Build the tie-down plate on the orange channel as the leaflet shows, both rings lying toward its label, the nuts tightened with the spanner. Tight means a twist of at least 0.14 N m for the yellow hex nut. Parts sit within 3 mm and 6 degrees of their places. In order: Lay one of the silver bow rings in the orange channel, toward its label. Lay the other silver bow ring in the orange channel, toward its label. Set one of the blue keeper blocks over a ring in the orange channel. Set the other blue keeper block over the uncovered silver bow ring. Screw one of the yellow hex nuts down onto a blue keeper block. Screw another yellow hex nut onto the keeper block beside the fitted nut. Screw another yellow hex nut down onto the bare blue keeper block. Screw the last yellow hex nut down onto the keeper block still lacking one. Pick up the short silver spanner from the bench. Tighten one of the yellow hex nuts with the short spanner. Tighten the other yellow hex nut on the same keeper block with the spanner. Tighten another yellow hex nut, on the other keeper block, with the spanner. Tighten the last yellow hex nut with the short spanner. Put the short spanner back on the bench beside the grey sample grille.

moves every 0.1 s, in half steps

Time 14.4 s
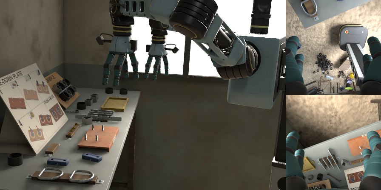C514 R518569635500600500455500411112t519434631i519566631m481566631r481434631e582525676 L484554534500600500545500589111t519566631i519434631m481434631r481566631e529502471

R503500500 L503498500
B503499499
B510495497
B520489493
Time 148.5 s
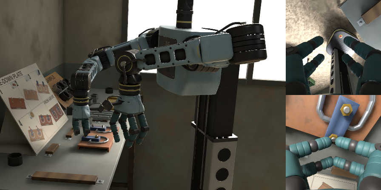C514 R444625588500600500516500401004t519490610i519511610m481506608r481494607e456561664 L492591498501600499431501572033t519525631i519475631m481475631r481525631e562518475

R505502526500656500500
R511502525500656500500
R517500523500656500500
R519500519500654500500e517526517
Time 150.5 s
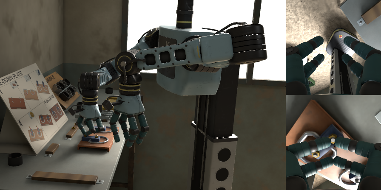C514 R453625592500600500433500574005t519489610i519510609m481507608r481493608e465576668 L492591498501600499431501572033t519525631i519475631m481475631r481525631e562518475

R485498513498374501500m500504500r500495500
R479498513500354500500t500498500m500505500r500495500
R478498507498346501500m500505501r500496501e476460505
R477498502500346500500r500497501e476460501
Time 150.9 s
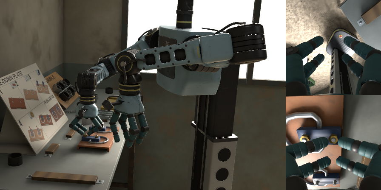C514 R449625594500600500400500501013t519485610i519515610m481513609r481488608e462571670 L492591498501600499431501572033t519525631i519475631m481475631r481525631e562518475

R476498498500344500500e476462495
R478498494500344500500e479466488
R481498487500344500500
R485498483500344500500
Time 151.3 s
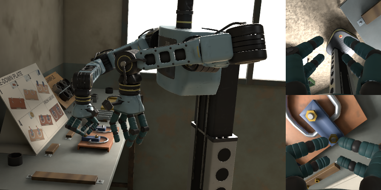C514 R445625592500600500437500423013t519486610i519515610m481514609r481486609e458565668 L492591498501600499431501572033t519525631i519475631m481475631r481525631e562518475

R490498480498344501500
R496498478500344500500
R501498477498346501500e485476473
R506500478500346500500e487474475
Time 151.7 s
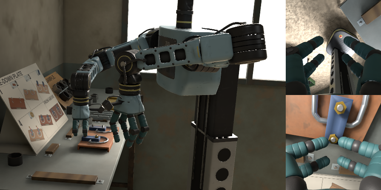C514 R444625588500600500520500402013t519486610i519515610m481514609r481486609e456561664 L492591498501600499431501572033t519525631i519475631m481475631r481525631e562518475

R511500482500344500500
R517498483500344500500
R519498486498344501500
R523498491498344501500
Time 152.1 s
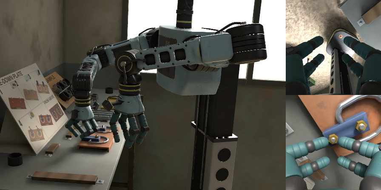C514 R447625585500600500584500445013t519486610i519515610m481514609r481486609e454558661 L492591498501600499431501572033t519525631i519475631m481475631r481525631e562518475

R525498497498344501500
R527500503500344500500e492478496
R521500505501372502500e493480498
R514500505501420502500e496488498
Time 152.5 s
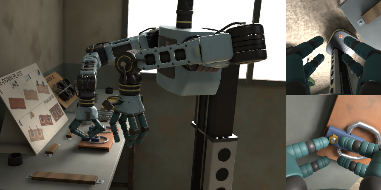C514 R451625585500600500594500535013t519486610i519515610m481514609r481486609e453554660 L492591498501600499431501572033t519525631i519475631m481475631r481525631e562518475

R507500502500464500500e499496498
hold
hold
hold
R500500503500510500500t500506499i500494499m500495500r500505500
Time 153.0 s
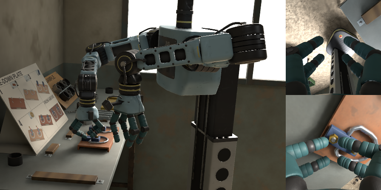C514 R451625585500600500590500544013t519486610i519515610m481514609r481486609e453554660 L492591498501600499431501572033t519525631i519475631m481475631r481525631e562518475

R498500501500526500500
R491498502500566500500m500495500
R486498501500608500500t500499500i500495500m500495500r500505500
R480500503500638500500t500499500i500501500m500495500r500505500e504514502
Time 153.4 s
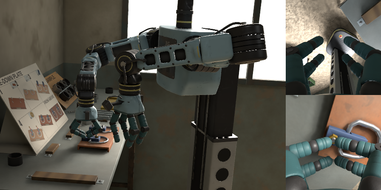C514 R450625585500600500597500523003t519490609i519510609m481509609r481491609e453555660 L492591498501600499431501572033t519525631i519475631m481475631r481525631e562518475

R478500507500652500500i500501500m500495500
R477500512500654500500t500503498i500498498m500499498r500501498
R480500517500656500500t500504498i500494497m500497497r500502497
R485500521500656500500t500506497i500492495m500495495r500505495
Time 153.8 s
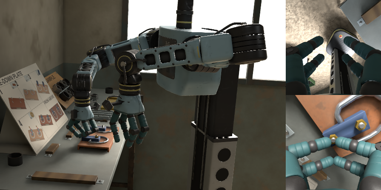C514 R446625586500600500574500433004t519490609i519510609m481507609r481493608e454558661 L492591498501600499431501572033t519525631i519475631m481475631r481525631e562518475

R488500524500656500500t500505497
R495500526500656500500e511518522
R500500527500656500500r500504497e512518523
R505500526501654502500m500496497e512518523
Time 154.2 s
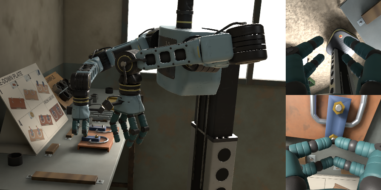C514 R445625589500600500493500400003t519491609i519510609m481506608r481494608e456562665 L492591498501600499431501572033t519525631i519475631m481475631r481525631e562518475

R509500526500654500500e515522524
R515500524500656500500e515524521
R520500520500656500500
R522500516500656500500
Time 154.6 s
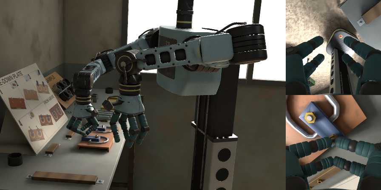C514 R446625593500600500418500443003t519491609i519510609m481506608r481494608e459566669 L492591498501600500431501572033t519525631i519475631m481475631r481525631e562518475

R524502509500656500500
R525502504500656500500
R524502499500656500500e521534495
R524502495499656498500e520534490
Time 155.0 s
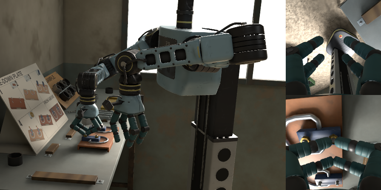C514 R450625594500600500402500517003t519491609i519510609m481506608r481494608e462571669 L492591498501600499431501572033t519525631i519475631m481475631r481525631e562518475

R521502492500648500500
R515500494500606500500
R508500497500558500500
hold
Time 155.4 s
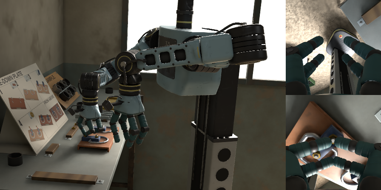C514 R453625592500600500442500582003t519490609i519509609m481506608r481494608e465576668 L492591498501600500431501572033t519525631i519475631m481475631r481525631e562518475

hold
R502500503
hold
R502500506499494498500t500502499i500496498m500498499r500502499
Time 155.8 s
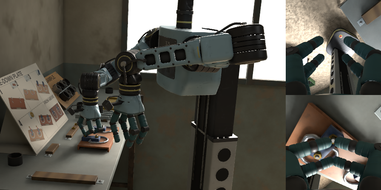C514 R453625592499600500445500583003t519490609i519509609m481506608r481494608e465576667 L492591498501600499431501572033t519525631i519475631m481475631r481525631e562518475

R502500506499484498500t500499500i500499500m500501500r500501500
R497500510500456500500t500498500i500502500m500502500r500498500
R491500512500414500500t500496500i500505500m500504500r500496500
R485498513500378500500t500496500i500506500m500504500r500495500
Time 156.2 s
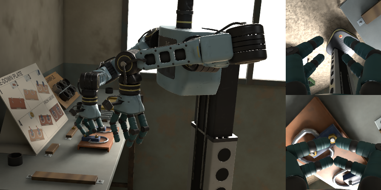C514 R452625593500600500428500570006t519488609i519511609m481508608r481492608e464575668 L492591498501600499431501572033t519525631i519475631m481475631r481525631e562518475

R481498511500360500500t500498500i500504500m500506500r500494500e477460509
R480498507500352500500r500496501e476460505
R478498504500352500500r500497501e478462501
R477498499500352500500e479466495
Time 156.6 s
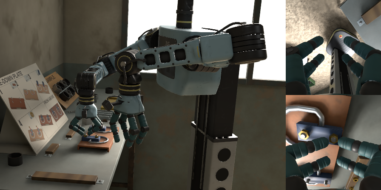C514 R449625594500600500400500494012t519486609i519514609m481513608r481487609e461569670 L492591498501600499431501572033t519525631i519475631m481475631r481525631e562518475

R478498494500352500500m500501501
R482498489500350500500
R485498483500350500500r500499500
R489498481500350500500
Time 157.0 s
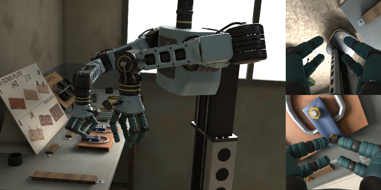C514 R445625592500600500448500415012t519486609i519514609m481514609r481486609e458564667 L492591498501600499431501572033t519525631i519475631m481475631r481525631e562518475

R493498480500350500500
R497498480500352500500e485474476
R505500479500352500500e485474476
R507500480500352500500
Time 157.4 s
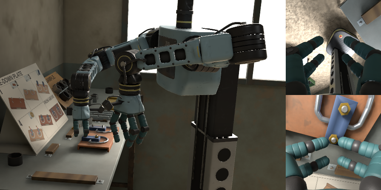C514 R445625588500600500530500405012t519486609i519514609m481514609r481486609e455560664 L492591498501600499431501572033t519525631i519475631m481475631r481525631e562518475

R513500481500350500500
R512500486500376500500
R510500493500422500500
hold
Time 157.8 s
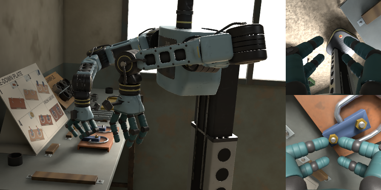C514 R446626585500600500581500442012t519486609i519514609m481514609r481486609e454558661 L492591498501600499431501572033t519525631i519475631m481475631r481525631e562518475

hold
hold
hold
R501498504499510498500t500505500i500495500m500495500r500505500
R499498506499526498500
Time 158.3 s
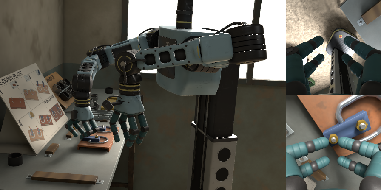C514 R446626585500600500582500443011t519487609i519514609m481514609r481486609e454558661 L492591498501600499431501572033t519525631i519475631m481475631r481525631e562518475

R495498511500564500500t500505500i500495500m500495500r500505500
R491498514500604500500t500505500i500495500m500495500r500505500
R491500519500632500500t500500499i500499500m500495500r500505500e507512517
R494500522500644500500t500499499i500500499m500495499r500505500
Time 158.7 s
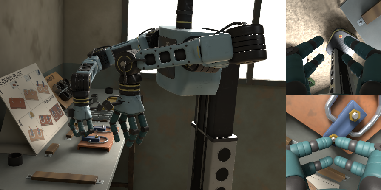C514 R445625587501600500545500411003t519491610i519510610m481508609r481492609e455560663 L492591498501600499431501572033t519525631i519475631m481475631r481525631e562518475

R499500526500648500500t500502498i500497498m500499498r500501499
R502500526500650500500t500505498i500495497m500497497r500502497
R506500525500650500500t500506497i500492495m500495495r500504495
R512500523500650500500
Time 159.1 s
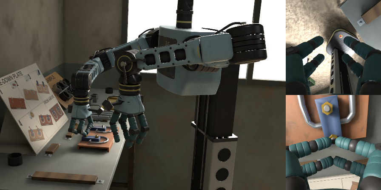C514 R445625590500600500473500404004t519490610i519511610m481507609r481493608e457563666 L492591498501600499431501572033t519525631i519475631m481475631r481525631e562518475

R515502521500648500500e514522519
R520502517500648500500
R522500513500648500500i500491494
R523500508502650499500
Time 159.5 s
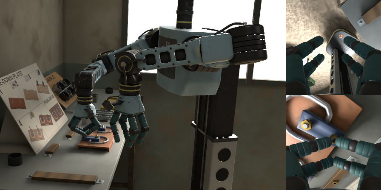C514 R448625593500600499406500467004t519490610i519511610m481506608r481494607e460567670 L492591498501600500431501572033t519525631i519475631m481475631r481525631e562518475

R525500504502650499500
R524500499500650500500e518532494
R522502493500650500500e520532490
R520502490500642500500e519532486
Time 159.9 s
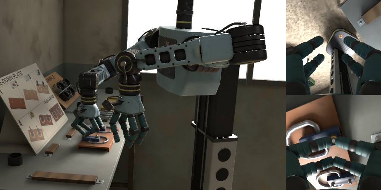C514 R451625593500600500414500551004t519490610i519510610m481506608r481494607e463573669 L492591498501600499431501572033t519525631i519475631m481475631r481525631e562518475

R514500492500602500500
hold
R504500502500520500500
hold
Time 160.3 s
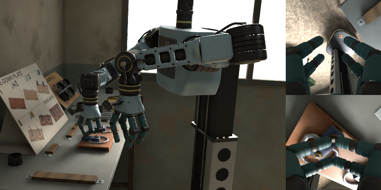C514 R453625592500600500444500583004t519490610i519510610m481506608r481494607e465576667 L492591498501600499431501572033t519525631i519475631m481475631r481525631e562518475

hold
hold
R504478505t500503498i500496497m500498499r500502499
R502454506499494498500t500501500i500501500m500499500r500499500
